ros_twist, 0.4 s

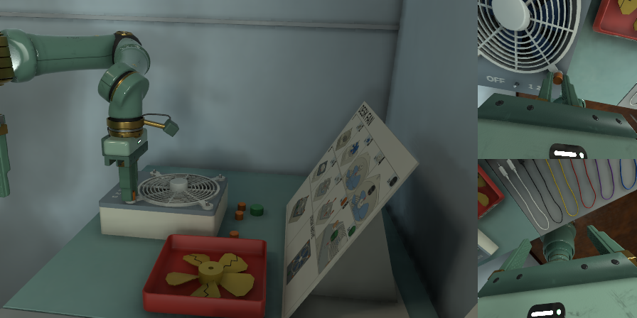R 441 -87 1013, 0 0 -100, 0 -100 0, 110. L 379 301 870, 0 0 -100, 26 -96 0, 18. Base. Camera 861 -351 1205, -34 89 -31, 93 37 3

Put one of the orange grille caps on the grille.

right_twist: {linear: {x: 0.000, y: 0.000, z: 0.000}, angular: {x: 0.00, y: 0.00, z: 0.00}}
right_gripper: {position: 0.110}
left_twist: {linear: {x: 0.002, y: 0.001, z: -0.001}, angular: {x: 0.00, y: 0.00, z: 0.00}}
left_gripper: {position: 0.032}
cmd_vel: {linear: {x: 0.000, y: 0.000}, angular: {z: 0.000}}
